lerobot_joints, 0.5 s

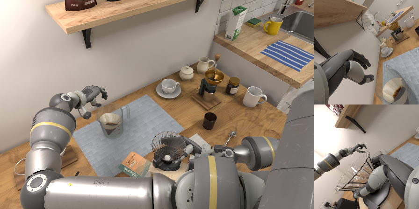R joints 78 12 -102 113 140 22 7, 356 266 240, -52 85 -4, 85 52 0, 81, tips 13 -9 103, 18 89 104, 3 90 105, -10 90 102, -24 88 86. L joints 131 101 -119 85 -43 40 118, 538 565 255, 39 -14 -91, -85 32 -42, 23, tips 12 -21 104, 20 -56 105, 6 -57 105, -8 -33 56, -18 -32 50. Torso joints 211. Camera -49 266 894, 69 8 -72, 14 -99 2
{"right_j1.pos": 78.3, "right_j2.pos": 11.9, "right_j3.pos": -102.4, "right_j4.pos": 113.3, "right_j5.pos": 140.5, "right_j6.pos": 21.7, "right_j7.pos": 6.9, "right_grip.pos": 100, "right_thumb_x.pos": 12.8, "right_thumb_y.pos": -8.8, "right_thumb_z.pos": 103.4, "right_index_x.pos": 17.6, "right_index_y.pos": 88.7, "right_index_z.pos": 104.1, "right_middle_x.pos": 3.3, "right_middle_y.pos": 89.9, "right_middle_z.pos": 105.0, "right_ring_x.pos": -10.1, "right_ring_y.pos": 89.6, "right_ring_z.pos": 102.3, "right_little_x.pos": -23.7, "right_little_y.pos": 88.0, "right_little_z.pos": 85.7, "left_j1.pos": 130.6, "left_j2.pos": 101.4, "left_j3.pos": -119.0, "left_j4.pos": 85.4, "left_j5.pos": -42.7, "left_j6.pos": 40.1, "left_j7.pos": 117.7, "left_grip.pos": 28, "left_thumb_x.pos": 12.2, "left_thumb_y.pos": -21.4, "left_thumb_z.pos": 104.5, "left_index_x.pos": 20.2, "left_index_y.pos": -56.3, "left_index_z.pos": 105.2, "left_middle_x.pos": 5.8, "left_middle_y.pos": -56.8, "left_middle_z.pos": 105.1, "left_ring_x.pos": -8.4, "left_ring_y.pos": -33.5, "left_ring_z.pos": 55.8, "left_little_x.pos": -18.0, "left_little_y.pos": -32.3, "left_little_z.pos": 50.3, "t1.pos": 211.2}

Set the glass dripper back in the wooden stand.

{"right_j1.pos": 78.3, "right_j2.pos": 14.7, "right_j3.pos": -101.3, "right_j4.pos": 114.1, "right_j5.pos": 139.6, "right_j6.pos": 19.4, "right_j7.pos": 7.8, "right_grip.pos": 100, "right_thumb_x.pos": 14.0, "right_thumb_y.pos": -7.0, "right_thumb_z.pos": 103.3, "right_index_x.pos": 17.8, "right_index_y.pos": 89.0, "right_index_z.pos": 104.5, "right_middle_x.pos": 3.3, "right_middle_y.pos": 89.1, "right_middle_z.pos": 105.1, "right_ring_x.pos": -10.1, "right_ring_y.pos": 89.8, "right_ring_z.pos": 102.2, "right_little_x.pos": -23.9, "right_little_y.pos": 88.2, "right_little_z.pos": 85.8, "left_j1.pos": 130.6, "left_j2.pos": 101.4, "left_j3.pos": -119.0, "left_j4.pos": 85.4, "left_j5.pos": -42.8, "left_j6.pos": 40.1, "left_j7.pos": 117.8, "left_grip.pos": 28, "left_thumb_x.pos": 12.3, "left_thumb_y.pos": -20.9, "left_thumb_z.pos": 104.4, "left_index_x.pos": 20.2, "left_index_y.pos": -55.6, "left_index_z.pos": 105.2, "left_middle_x.pos": 5.8, "left_middle_y.pos": -56.0, "left_middle_z.pos": 105.1, "left_ring_x.pos": -8.5, "left_ring_y.pos": -33.9, "left_ring_z.pos": 55.3, "left_little_x.pos": -17.8, "left_little_y.pos": -32.3, "left_little_z.pos": 50.4, "t1.pos": 211.2}
